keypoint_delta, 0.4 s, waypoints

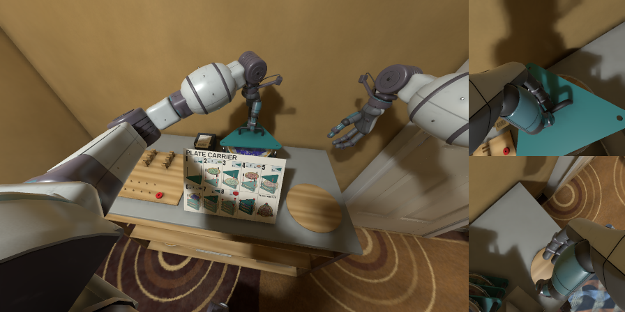R 423 418 509, -71 70 -8, 70 71 4, 44, tips 22 26 153, 30 90 154, 6 90 154. L 85 424 605, -5 90 -44, -11 -44 -89, 6, tips 22 -46 153, 30 -72 155, 6 -73 154. Base. Head 22 46. Camera 709, 0 72 70, 100 0 0

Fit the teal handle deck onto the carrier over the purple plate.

R500500500497497499504503500t500500500i500500500m500501500 L500504497499505509497500499t504478492i499518493m500509496 B500501500
